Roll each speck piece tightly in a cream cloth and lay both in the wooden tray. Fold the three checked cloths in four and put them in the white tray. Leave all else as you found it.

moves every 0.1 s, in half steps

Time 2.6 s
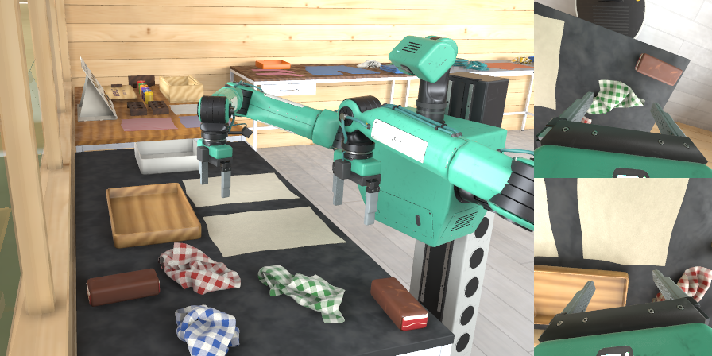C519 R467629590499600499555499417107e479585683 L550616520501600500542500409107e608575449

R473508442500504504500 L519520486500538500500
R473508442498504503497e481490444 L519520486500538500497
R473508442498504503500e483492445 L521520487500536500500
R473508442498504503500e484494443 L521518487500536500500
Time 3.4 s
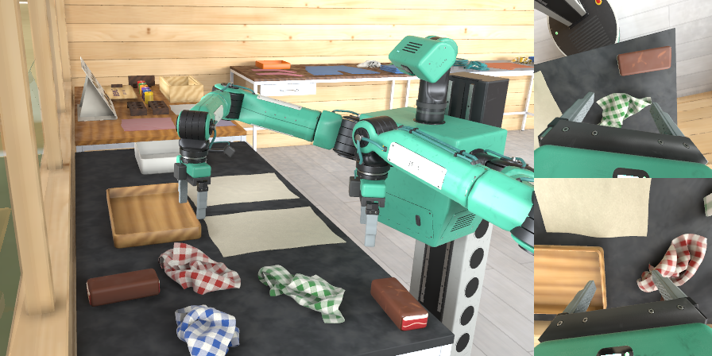C519 R455634565494600497550501414104e472582659 L557625514501600500488500401104e616586444

R472508443498504503500 L519520486500536500500
R472508443498504503500 L520520488500536500500
R472508443497504505500 L520520488500538500500
R472510443497504505497 L519520486500538500497e528520491
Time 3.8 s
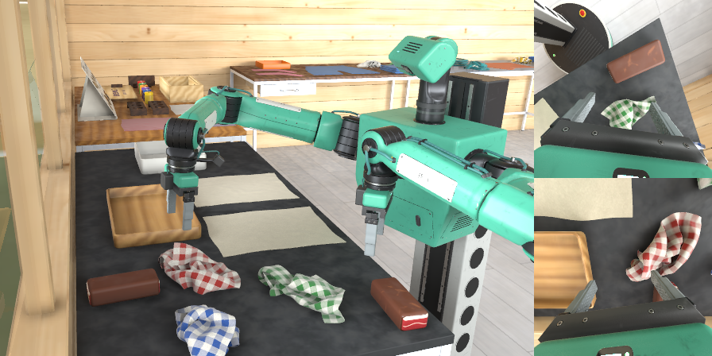C519 R448636553492600497548501412100e470583647 L561629511501600500462500408100e621591442

R472510443497504505500 L519520486500536500500e530516491
R473508442498504503500 L521520487499536502500
R473508442498504503500 L518518487499538502500
R470510442498504503497 L518518487500538500497
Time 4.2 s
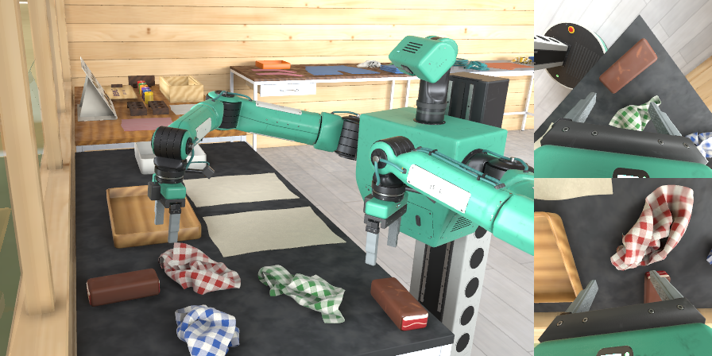C519 R442638541490599496545501411097e470584634 L565634508500600500439500421097e627594441

R470508442497504505500 L518520487500536500500
R472508443497504505500 L518520487500536500500
R472508443498504503500 L520520488500538500500
R472510443498504503500 L520518488500538500500
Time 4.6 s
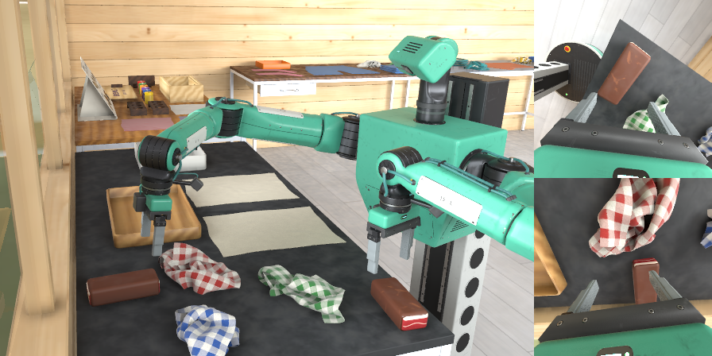C519 R436640529488599495542501409094e472586620 L569638505500600500420500441094e633599440

R472510443497504505500 L518518487500536500500
R472510443497504505496 L518518487500536500496
R474506449498504503500 L517518489500534500500
R477506455498504503500 L517516491500530500500
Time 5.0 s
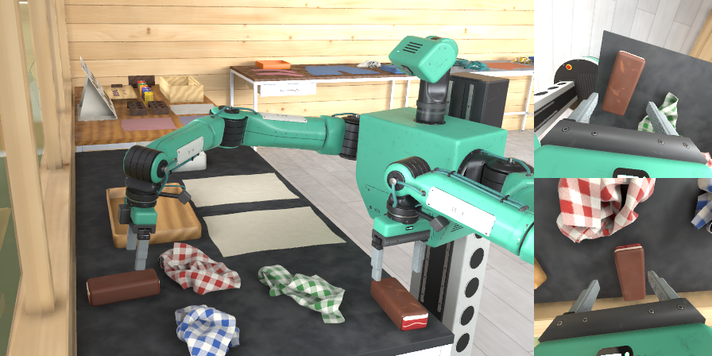C519 R430643516486599494540501408090e476589605 L572642502500600500407501463090e639602439

R484504468 L513510493500522500500
R490502481 L506506497499514502500
hold
hold
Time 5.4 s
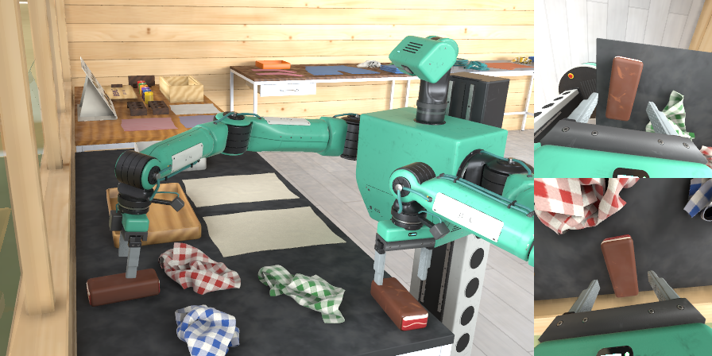C519 R428643511485599494538500408090e479591598 L574644500500600500403500474090e642603439

hold
R501498503
hold
L503496504
hold
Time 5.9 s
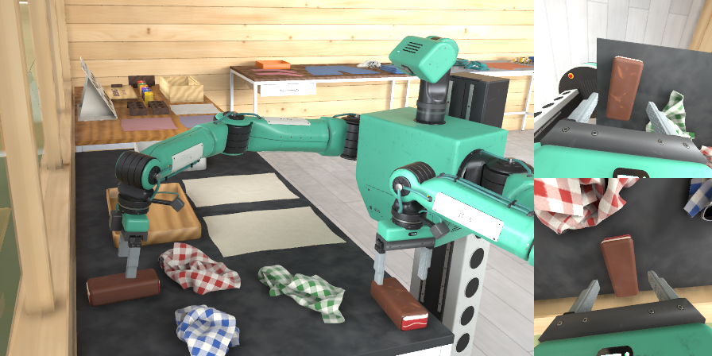C519 R427643511484599494539500408090e479591598 L574644501500600500403500474090e642603439

hold
hold
R499506502 L501506503
R499516502 L501516503e499502502
R496534503 L501534503
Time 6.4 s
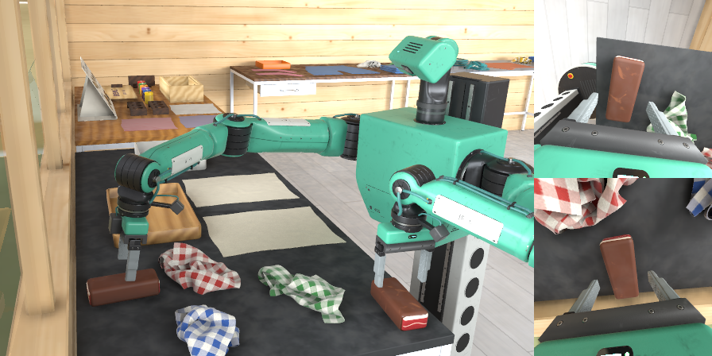C519 R427646511484599494539500408090e479592597 L574646501500600500403500474090e643604439

R493548501 L501548503
R491558500 L501556503
R493554501 L501554503
R496540503 L501540503
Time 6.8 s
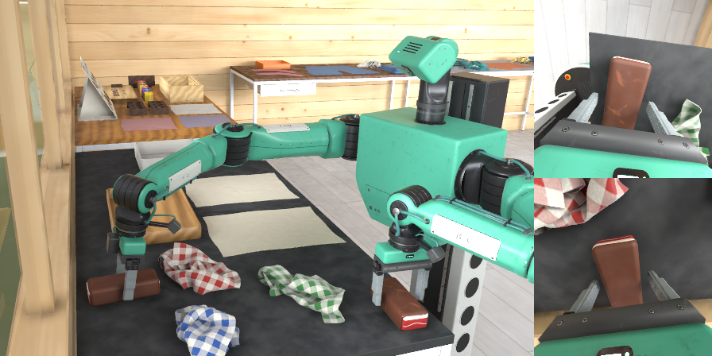C519 R425657511484599494538501408090e479598596 L574658501500600500403500474090e644608440

R496524503 L503524504
R499510502 L501510503
hold
hold
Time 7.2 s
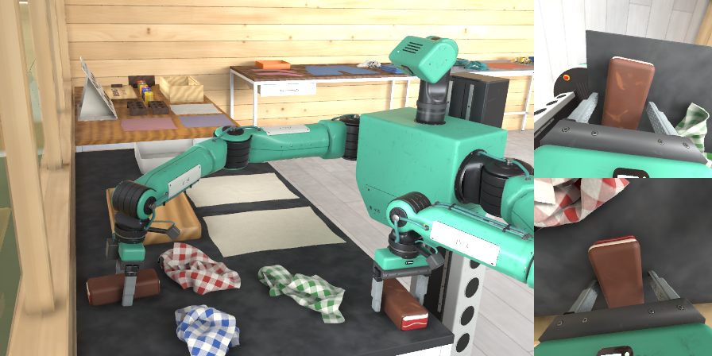C519 R425660510484599494539500408090e480600595 L574660501500600500403500474090e644610440

R503498504499500502463 L501498503500500500464
hold
hold
hold
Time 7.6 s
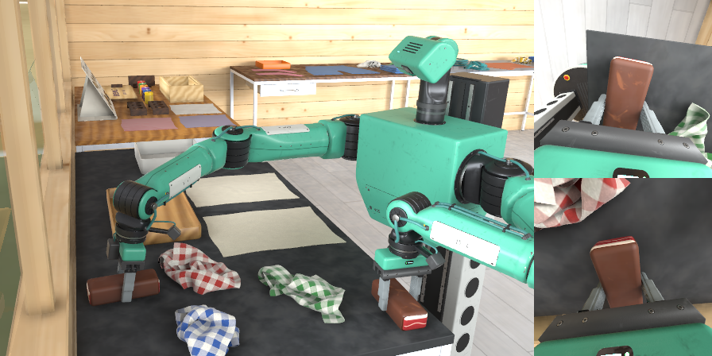C519 R425660511484598494538501408059e479600596 L574660501500600500403500474059e644610440

hold
R501498503
L501498503500500500492
R501498503500500500490
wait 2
